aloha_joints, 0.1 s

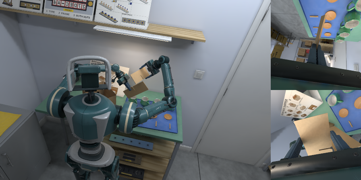R joints 84 46 -42 81 104 -99 65, 526 -224 418, 21 63 -75, -34 -67 -66, 79. L joints 100 10 -98 74 136 -56 126, 472 -136 277, -17 -69 -71, 97 -25 0, 2. Torso joints 508. Base. Camera -652 -319 1104, 80 10 -59, 19 -98 10
[1.745, 0.179, -1.702, 1.292, 2.367, -0.972, 2.207, 0.02, 1.473, 0.805, -0.734, 1.416, 1.812, -1.724, 1.143, 0.72, 0.508, 0.000, 0.000, 0.000]

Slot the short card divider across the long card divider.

[1.747, 0.179, -1.702, 1.292, 2.367, -0.972, 2.208, 0.00, 1.412, 0.787, -0.698, 1.537, 1.846, -1.664, 1.091, 0.65, 0.508, 0.000, 0.000, 0.000]
